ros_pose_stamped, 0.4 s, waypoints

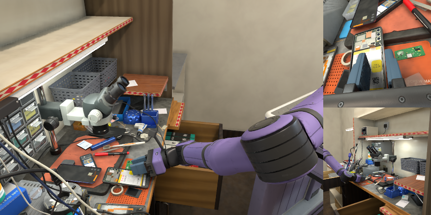R 790 -446 40, 82 -50 -29, -56 -81 -18, 26. Camera 1083 171 646, -48 -73 -48, -83 55 -1
pose: {position: {x: 0.7905, y: -0.4457, z: 0.0405}, orientation: {x: 0.748, y: -0.292, z: 0.587, w: 0.106}}
gripper: {position: 0.0262}

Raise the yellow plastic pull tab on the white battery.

pose: {position: {x: 0.7920, y: -0.4413, z: 0.0416}, orientation: {x: 0.735, y: -0.248, z: 0.603, w: 0.185}}
gripper: {position: 0.0271}
